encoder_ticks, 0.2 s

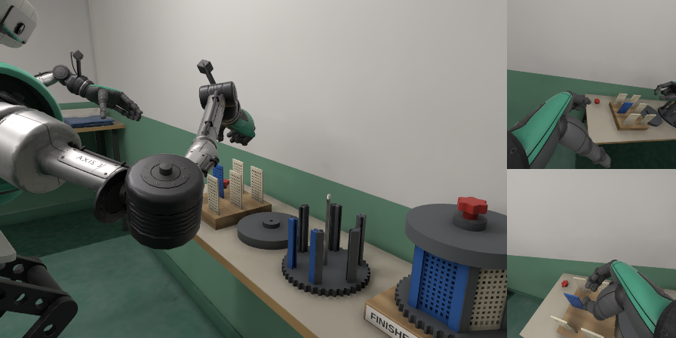R joints 60 63 -38 116 71 -53 70, 567 -150 229, 13 72 -68, 99 -16 1, 16, tips 16 32 123, 23 62 124, 6 64 124, -10 40 65, -21 39 59. L joints -15 81 39 121 112 -51 39, 473 242 262, -1 -76 -64, -100 0 2, 96, tips 15 12 123, 21 -106 124, 4 -106 125, -13 -107 122, -28 -104 102. Torso joints 191. Base. Camera -35 -868 413, 67 69 -28, 71 -70 -1
2731,2769,1612,3369,2856,1446,2849,16,16,32,123,23,62,124,6,64,124,-10,40,65,-21,39,59,1883,2972,2496,3422,3320,1464,2496,96,15,12,123,21,-106,124,4,-106,125,-13,-107,122,-28,-104,102,191,0,0,2048

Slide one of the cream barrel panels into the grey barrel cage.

2731,2769,1612,3369,2855,1446,2849,2,17,44,120,22,57,123,5,57,122,-10,40,62,-21,39,56,1883,2972,2496,3422,3320,1464,2496,96,15,12,123,21,-106,124,4,-106,125,-13,-107,122,-28,-104,102,191,0,0,2048
